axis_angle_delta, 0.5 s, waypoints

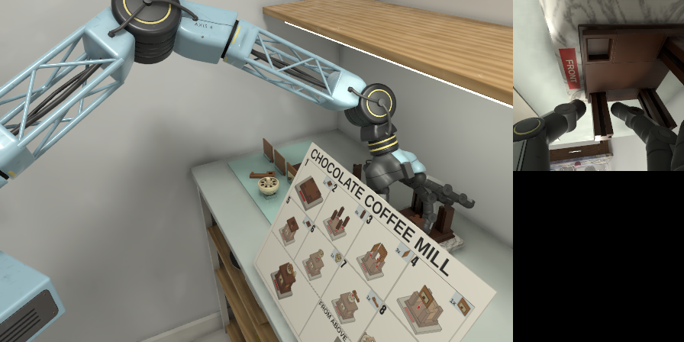R 694 -547 862, -20 -46 -87, 78 -61 14, 35, tips 0 -30 175, 30 124 158, 0 28 178, -30 124 157. Base. Camera -17 -640 1438, 71 47 -52, 51 -85 -8

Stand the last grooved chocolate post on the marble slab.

position: 0.3 0.4 1.8; rotation: -0.79 0.60 -0.14 3.9; gripper: 3.5; thumb: 0.0 -0.1 0.0; index: 0.0 0.1 -0.1; middle: 0.0 0.0 0.0; ring: 0.0 0.0 -0.1
base: -0.1 0.0 0.0
